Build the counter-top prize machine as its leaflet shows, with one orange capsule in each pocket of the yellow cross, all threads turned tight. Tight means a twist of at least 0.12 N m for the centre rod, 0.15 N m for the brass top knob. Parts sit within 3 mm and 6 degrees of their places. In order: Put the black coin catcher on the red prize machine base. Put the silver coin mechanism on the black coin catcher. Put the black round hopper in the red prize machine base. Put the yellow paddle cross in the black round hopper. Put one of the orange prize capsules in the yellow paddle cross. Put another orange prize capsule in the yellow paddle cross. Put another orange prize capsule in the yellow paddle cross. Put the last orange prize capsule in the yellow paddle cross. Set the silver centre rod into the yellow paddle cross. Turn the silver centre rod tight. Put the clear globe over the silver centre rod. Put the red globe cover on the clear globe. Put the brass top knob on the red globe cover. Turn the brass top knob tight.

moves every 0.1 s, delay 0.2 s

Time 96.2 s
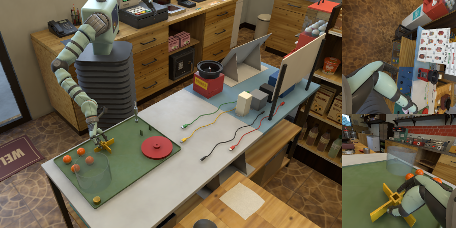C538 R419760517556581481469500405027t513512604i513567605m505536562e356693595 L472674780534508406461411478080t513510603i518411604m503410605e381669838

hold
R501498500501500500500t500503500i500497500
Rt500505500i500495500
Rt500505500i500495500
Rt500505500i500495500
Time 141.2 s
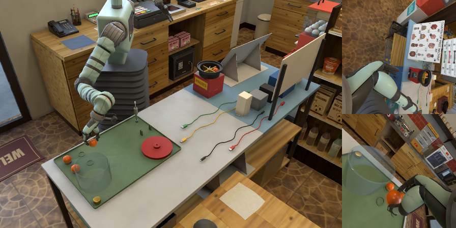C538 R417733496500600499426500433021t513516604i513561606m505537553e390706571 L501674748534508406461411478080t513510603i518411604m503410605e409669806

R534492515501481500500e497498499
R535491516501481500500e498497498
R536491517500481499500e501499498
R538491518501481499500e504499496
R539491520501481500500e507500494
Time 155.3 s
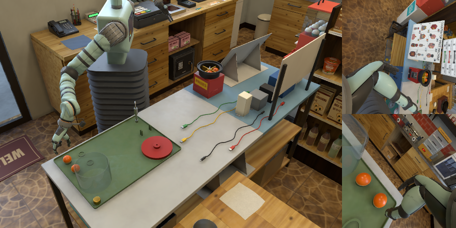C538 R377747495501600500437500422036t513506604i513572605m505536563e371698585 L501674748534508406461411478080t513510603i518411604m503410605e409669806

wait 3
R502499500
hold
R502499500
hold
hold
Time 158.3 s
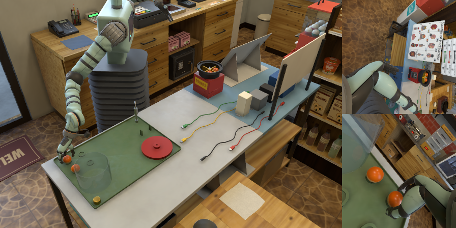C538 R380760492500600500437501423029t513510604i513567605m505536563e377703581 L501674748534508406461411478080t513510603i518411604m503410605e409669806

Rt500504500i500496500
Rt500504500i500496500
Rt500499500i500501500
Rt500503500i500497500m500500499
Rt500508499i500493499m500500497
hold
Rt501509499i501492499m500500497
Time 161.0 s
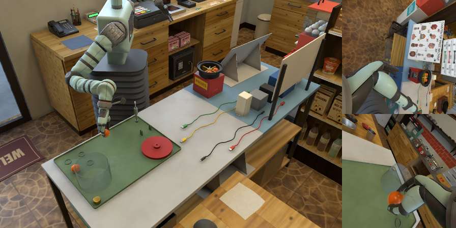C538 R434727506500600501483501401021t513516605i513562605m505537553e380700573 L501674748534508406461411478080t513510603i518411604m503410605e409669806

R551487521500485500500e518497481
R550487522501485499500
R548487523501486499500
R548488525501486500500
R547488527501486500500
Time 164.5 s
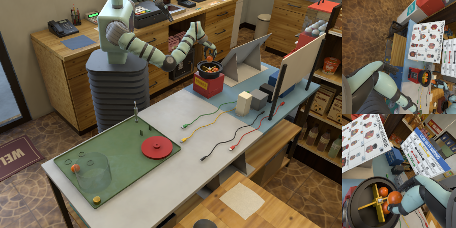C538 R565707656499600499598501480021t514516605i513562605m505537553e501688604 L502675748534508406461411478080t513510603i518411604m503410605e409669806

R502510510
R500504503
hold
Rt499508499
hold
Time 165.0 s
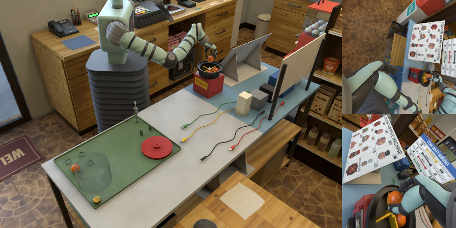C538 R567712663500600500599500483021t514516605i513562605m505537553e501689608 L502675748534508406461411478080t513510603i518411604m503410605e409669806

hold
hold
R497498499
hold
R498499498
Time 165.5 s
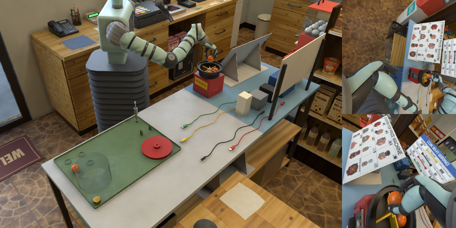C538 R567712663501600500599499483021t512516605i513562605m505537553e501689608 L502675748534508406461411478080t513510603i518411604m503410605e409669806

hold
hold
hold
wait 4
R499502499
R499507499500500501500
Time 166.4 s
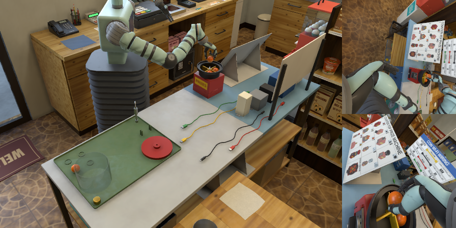C538 R567712663501600500599500483021t512516605i513562605m505537553e501689608 L502675748534508406461411478080t513510603i518411604m503410605e409669806

R499513499
R499517499
R499519499
R499520499
R499517499
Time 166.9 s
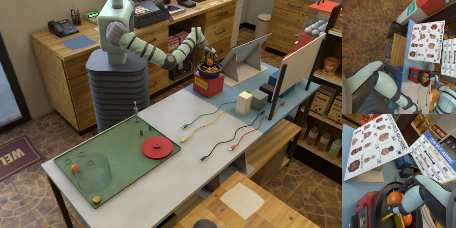C538 R567721663499600500599501483021t512516605i513562605m505537553e500692608 L502675748534508406461411478080t513510603i518411604m503410605e409669806

R499512499
R499507499
R498503499
hold
R499499499
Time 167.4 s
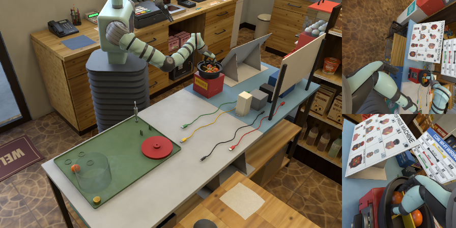C538 R567727663499600500599501483021t512516605i513562605m505537553e498695608 L502675748534508406461411478080t513510603i518411604m503410605e409669806

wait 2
Rt501506499i500494499
Rt500502500i500498500
Rt500499500i500501500
Rt500499500i500501500
Rt500498500i500502500
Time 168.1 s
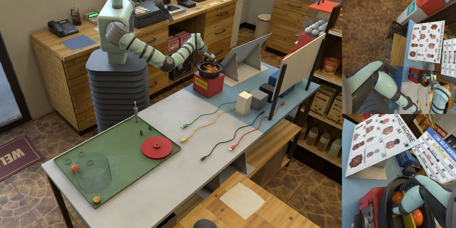C538 R567727663500600500599500483022t512515605i513563605m505537553e498695608 L502675748534508406461411478080t513510603i518411604m503410605e409669806

Rt500497500i500502500
Rt500496500i500503500
Rt500496500i500503500
Rt501496500
Rt501496500i501503500
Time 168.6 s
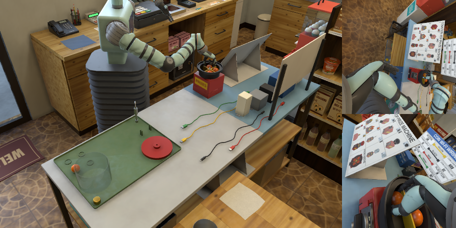C538 R567727663500600500599500483026t512513605i513566605m505537553e498695608 L502675748534508406461411478080t513510603i518411604m503410605e409669806

Rt501495500
hold
Ri500502500
hold
Rt501495500i499502500
R499498499
R499492499t501494500
R499484499t501494499e505493499
R499471499
R497461495t500502500i500498500m500499510
R491465479500502501500t500509500i500493499m500499508
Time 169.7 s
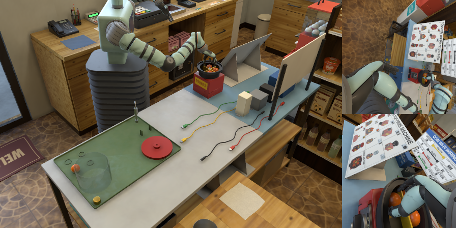C538 R567723663500600500599500483033t513507604i513568605m505537553e500692607 L502675748534508406461411478080t513510603i518411604m503410605e409670806

R484476462500504501500t500503501i500499500m500500507
R479485451500505500500t500506500i500496500
R477490448500506500500t500498500i500505500e483507461
R476493447500507501500t500494500i500508500m500500501
R476495448499506501500
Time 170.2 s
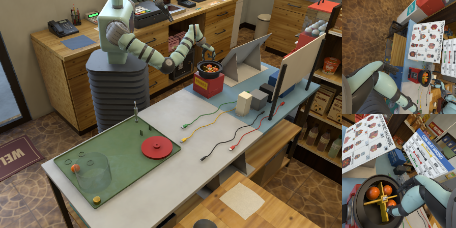C538 R560709646500600501597500478024t513513605i513564605m505536562e495694592 L502675748534508406461411478080t513510603i518411604m503410605e409669806

R476497449499506501500
R475497449500507501500
R475497449500506501500
R474498449499506501500
R473499449499507501500
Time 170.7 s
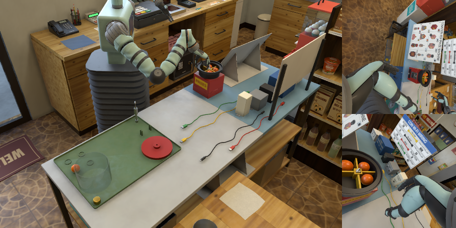C538 R547706618500600501594500466035t513507605i513572605m505536562e481695571 L502675748534508406461411478080t513510603i518411604m503410605e409669806

R473499449500506501500e462496467
R472499450500506501500e458496470
R471499451499506501500e456494473
R470499452499506500500e454493477
R468500452499507500500e451495481
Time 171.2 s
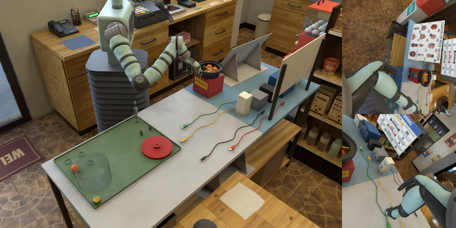C538 R533706591500600501590500456035t513507605i513572605m505536562e459693554 L502674748534508406461411478080t513510603i518411604m503410605e409669806

R467500452499507501500e451496486
R467500453500506501500e451498491
R466500455500506501500e452501496
R464500456499507501500e454504501
R463501457499507500500
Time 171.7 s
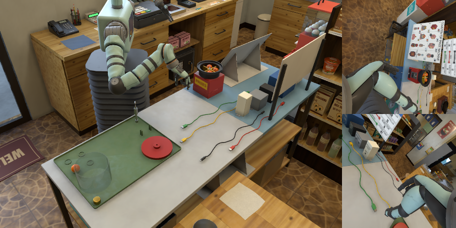C538 R516706565500600501584501446035t513507605i513572605m505536562e432692547 L501675748534508406461411478080t513510603i518411604m503410605e409669806

R462501458499507500500
R461501459499507501500
R460502461499507501500e464509514
R458502462499508501500e467510517
R457502463499508501500e469508517
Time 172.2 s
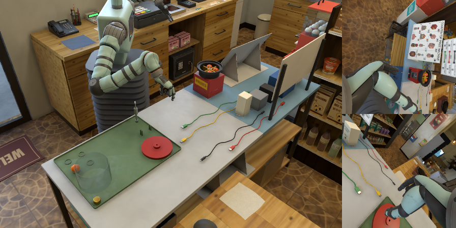C538 R496707542501600501577500436035t513506605i513572605m505536562e409697552 L501674748534508406461411478080t513510603i518411604m503410605e409669806

R456502464499508501500e471505517
R455503465500509501500e474505517
R454503466500509501500e477504517
R453504468499509501500e479504517
R453504470499510501500e481503517
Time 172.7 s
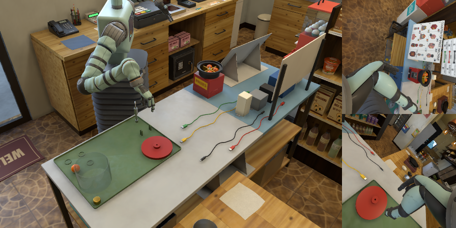C538 R472708522500600501567500426035t513506605i513572605m505536562e395700562 L501674748534508406461411478080t513510603i518411604m503410605e409669806

R452504471500511501500e483502515
R451505471500512501500e485502514
R451506472499513501500e488502513
R452506473499513501500e490502512
R451508474500514501500e492502510
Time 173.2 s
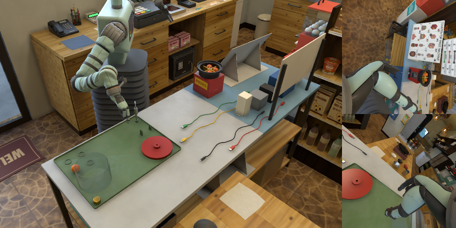C538 R446711506500600501551501414035t513506605i513572605m505536562e386702570 L501674748534508406461411478080t513510603i518411604m503410605e409669806

R450510475500516501500
R451511476499517501500
R453513477499518501500
R454516478499520501500
R457518480499520501500
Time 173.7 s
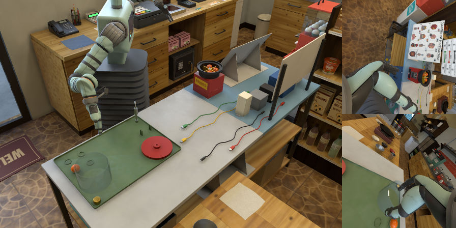C538 R419716492501600501525501403035t513506605i513572605m505536562e382702573 L501674748534508406461411478080t513510603i518411604m503410605e409669806

R460521482499520501500
R464526484499520501500
R468532485499519501500
R474538488500516501500
R480542492500513501500
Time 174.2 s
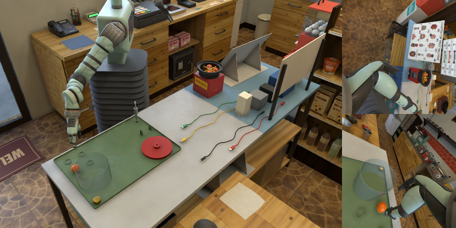C538 R397728482501600501489501401035t513506605i513572605m505536562e384704574 L501674748534508406461411478080t513510603i518411604m503410605e409669806

R488535496499508502500
R496524499499504501500
R499512500
hold
hold
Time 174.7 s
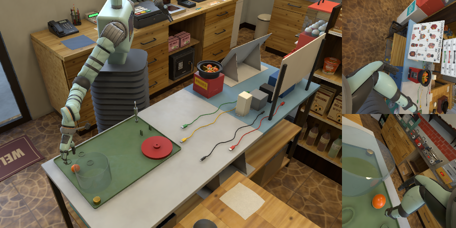C538 R390746479501600501472501404035t513506605i513572605m505536562e388707574 L501674748534508406461411478080t513510603i518411604m503410605e409669806

hold
hold
R502499501
hold
hold
hold
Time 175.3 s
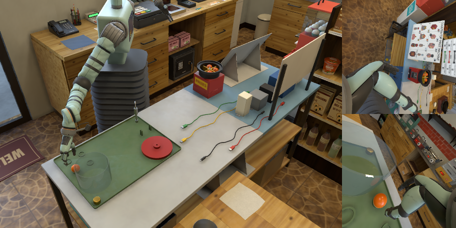C538 R390747479501600500472501404035t513506605i513572605m505536562e388707574 L501674748534508406461411478080t513510603i518411604m503410605e409669806

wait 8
R505504499
R508510499500500501500
R509516498
R510521497
R507521498499500500500
R503517500
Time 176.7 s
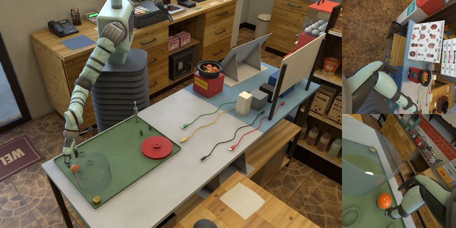C538 R393753478500600500472500404035t513506605i513572605m505536562e391709573 L501674748534508406461411478080t513510603i518411604m503410605e409669806

R501511501
R501506501
R501503500
R501500500
hold
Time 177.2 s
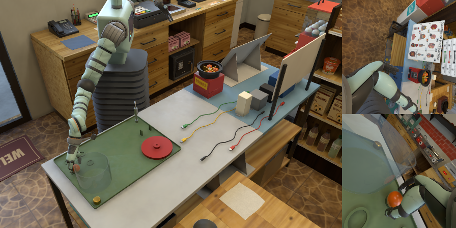C538 R394760478500600500472500404035t513506605i513572605m505536562e393710573 L501674748534508406461411478080t513510603i518411604m503410605e409669806

Rt500503500i500497500
Rt500505500i500495500
Ri500495500
Rt500504500i500495500
Rt500504500i500495500
Ri500495500
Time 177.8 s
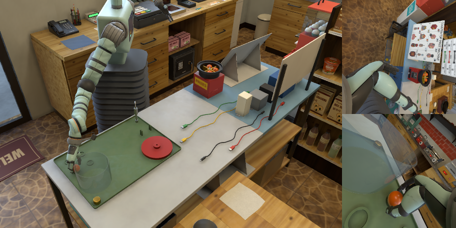C538 R394760478500600500472500404028t513511605i513567605m505536562e393710573 L501674748534508406461411478080t513510603i518411604m503410605e409669806

Rt499504500i500495500
Rt499504500i500495500
Rt500501500i500499500
Rt500505499i500496499m500500499
Rt501507499i501493499m500500497
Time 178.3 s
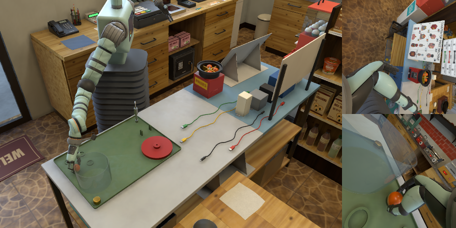C538 R394760478500600500472500404022t513514605i513562606m505536562e393710573 L501674748534508406461411478080t513510603i518411604m503410605e409669806

hold
Rt501508499i501492499m500500497
Ri500492499m500500497
Rt500509498i500491498
Rm500500497
R501496500i501491498
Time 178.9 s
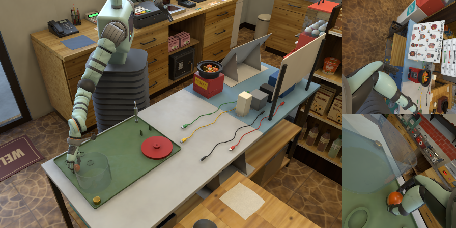C538 R394760478500600500472500404021t513515605i513561606m505536558e393710573 L501674748534508406461411478080t513510603i518411604m503410605e409669806

R501491500m500500497
R500479500
R500467500
R500459500t501509499m500501499
R501456501e496494496
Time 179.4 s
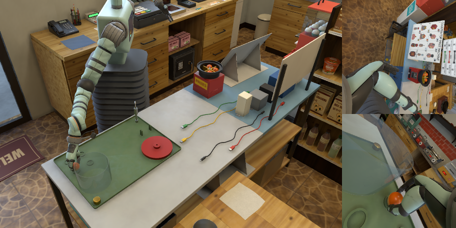C538 R394754478500600500472500404021t513515604i512560605m505537554e391709574 L501674748534508406461411478080t513510603i518411604m503410605e409669806

R503453502500499500500
R507451503500497500500
R516453507500491500500
R525458511500485500500
R529467515501482501500
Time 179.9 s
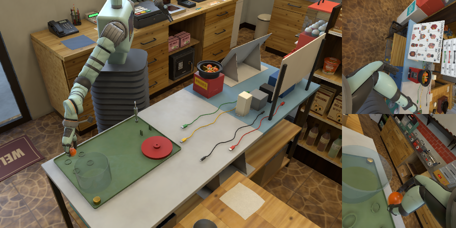C538 R396729479500600499476499403021t513515604i512560605m505537553e388705572 L501674748534508406461411478080t513510603i518411604m503410605e409669806

R531475516501481500500
R533480517500480500500
R534483518500480500500
R534485518501481499500
R535487519501481499500
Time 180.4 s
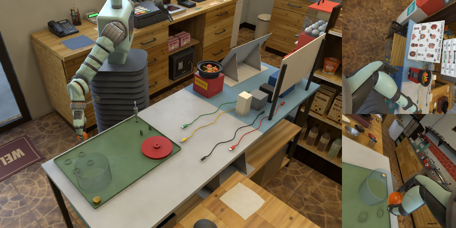C538 R412714487499600498511498401021t513515604i512560605m505537553e385703572 L501674748534508406461411478080t513510603i518411604m503410605e409669806

R537488520501481499500
R538489521501481499500e503499496
R539491522501481500500e504500495
R541492523501480500500e504499494
R542492524501480499500e505498493
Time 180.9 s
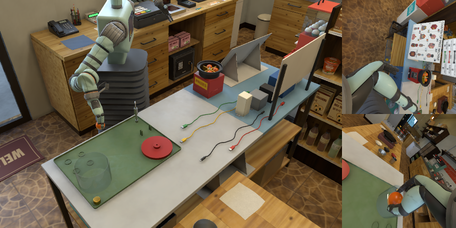C538 R431708499500600498545498410021t513515604i512560605m505537553e385702571 L501674748534508406461411478080t513510603i518411604m503410605e409669806

R543492526501481499500e506498492
R544493528501481499500e508498490
R545494529501481499500e511498489
R545494531501481499500e513497487
R546495532501481499500e515497486
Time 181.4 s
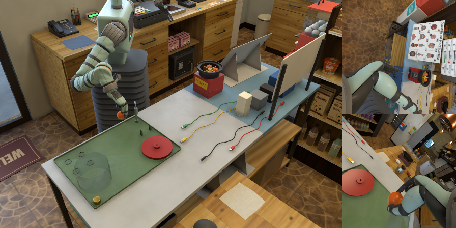C538 R454705513500600498574499432021t513515604i512560605m505537553e389701566 L501674748534508406461411478080t513510603i518411604m503410605e409669806

R546496533501481500500e518497485
R545495534500482500500e521496485
R544496536500483499500e523497486
R543497537501483499500e525496485
R541496538501483499500e527496485
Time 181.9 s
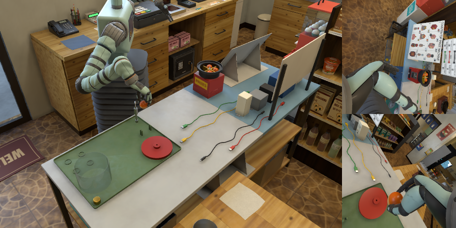C538 R478702531500600498592499461021t513515604i512560605m505537553e400699558 L501674748534508406461411478080t513510603i518411604m503410605e409669806

R540496539501483499500e530498487
R539497540501483499500t499509499
R538497541501484499500
R537498542501484499500e537496491
R536498543501484500500e540497493
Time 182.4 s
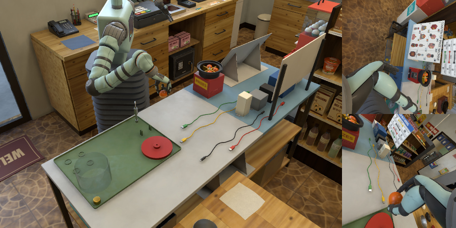C538 R500701553501600499600499492021t513515605i512560605m505537553e416695550 L501674748534508406461411478080t513510603i518411604m503410605e409669806

R534498545501483500500e541497495
R533498545501483499500e542498499
R532498546501483499500e543500503
R530498547501482499500e545501507
R529499548501482499500e545503511
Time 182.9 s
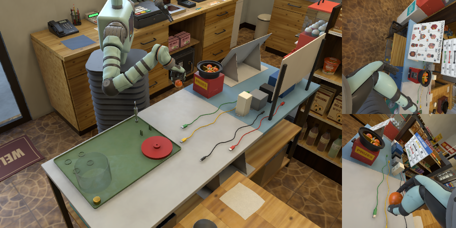C538 R518701577500600499597500523021t512515605i512560605m505537553e439693548 L501674748534508406461411478080t513510603i518411604m503410605e409669806

R528500548501482499500e546505516
R527499548501481499500t501509498e545506520
R525500548501481499500e543506523
R524500546501481500500e540505526
R522501545501481500500e538504529
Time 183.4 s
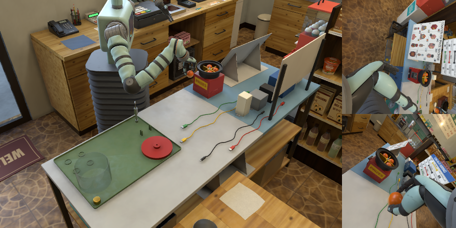C538 R533702603501600499584500555021t512515604i512560605m505537553e464695557 L502675748534508406461411478080t513510603i518411604m503410605e409669806

R521501544501481499500e535503530
R520502543501481499500e533502531
R518503541501481499500e530501532
R517503540501481499500e527500533
R516504539500481499500e525498534
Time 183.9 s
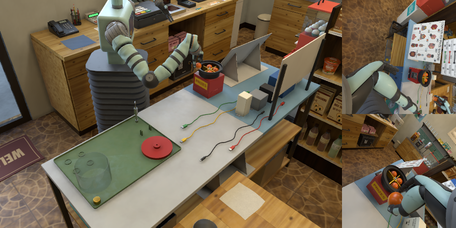C538 R545703628500600500559500581021t512515604i512560605m505537553e483696574 L502675748534508406461411478080t513510603i518411604m503410605e409669806

R515506538500481499500e523496535
R514509535500481500500t502509499e520496535
R513511532500483500500
R509512523500488499500
R505511514500493499500
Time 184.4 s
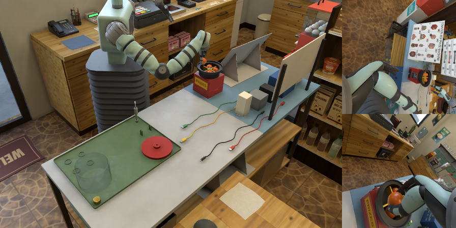C538 R554708648499600500526501596021t513515604i512560605m505537553e495694592 L502675748534508406461411478080t513510603i518411604m503410605e409669806

R501506506501496499500
hold
R499499499
hold
hold
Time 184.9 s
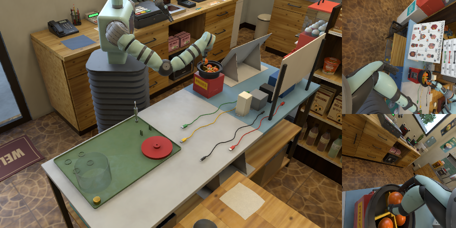C538 R556712654500600500517500599021t514515604i512560605m505537553e496694597 L502675748534508406461411478080t513510603i518411604m503410605e409669806

hold
R498498499
R497498498
hold
hold
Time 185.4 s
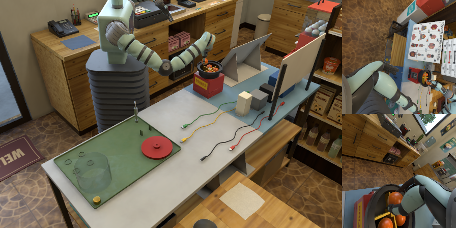C538 R556712654500600500517500599021t514515604i512560605m505537553e496694596 L502675748534508406461411478080t513510603i518411604m503410605e409669806

hold
hold
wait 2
Rt499509499
hold
hold
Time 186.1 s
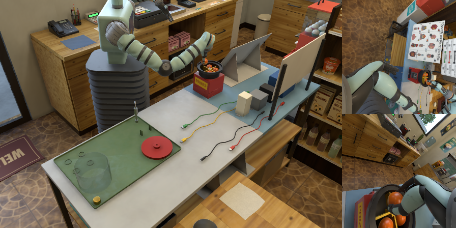C538 R556712654500600500517500599021t513515604i512560605m505537553e496694596 L502675748534508406461411478080t513510603i518411604m503410605e409669806

R499503499
R498508499
R498514500
R498518500
R498520499
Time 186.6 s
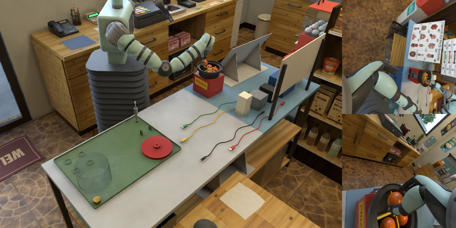C538 R555716654500600500517500599021t512515605i512560605m505537553e495696597 L502675748534508406461411478080t513510603i518411604m503410605e409669806

R499520499
R499517499
R499513499
R499508499
R499503499
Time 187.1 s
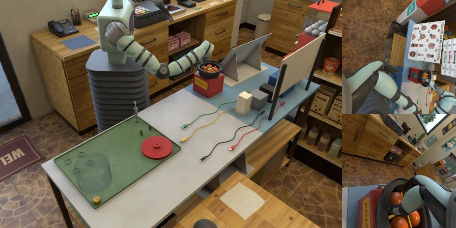C538 R555727654500600500517500599021t512515605i512560605m505537553e492701598 L502675748534508406461411478080t513510603i518411604m503410605e409669806

R499500499t501509499
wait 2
Rt501505499i501496499
Rt499500500i500499500
Rt500499500i500501500
Rt500498500i500502500
Rt500498500i500502500
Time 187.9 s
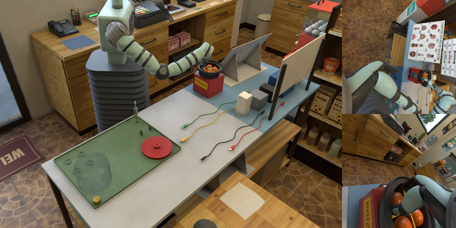C538 R555728654500600500517500599023t512514605i513561605m505537553e492701598 L502675748534508406461411478080t513510603i518411604m503410605e409669806

R499499499t500497500i500503500
Rt500496500i500503500
hold
Rt500496500
hold
Rt500495500i499503500
hold
Ri499504500
Rt501495499
Rt501494499
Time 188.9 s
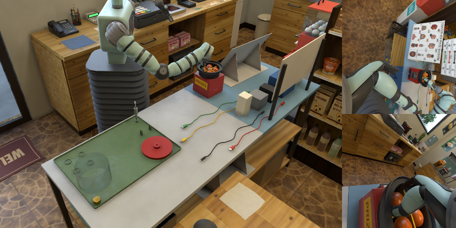C538 R555728654500600500516500599026t512512604i512564605m505537553e492701598 L502675748534508406461411478080t513510603i518411604m503410605e409669806

R499496499i500504500
R499491498i500505500
R499482498t501493500
R498471498
R499470499t500501501i500499500m500499509e508489499
R499477500t500509501i500493500m500499508
R499486500t500504500i500499500m500500507
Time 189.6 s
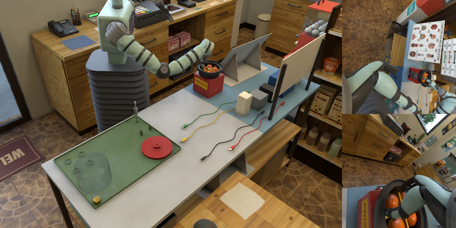C538 R555719654501600500517500599035t513505604i513568605m505537554e494697597 L502675748534508406461411478080t513510603i518411604m503410605e409669806

R499493499t500502500i500499500
Rt500501500i500502500
hold
hold
hold
hold
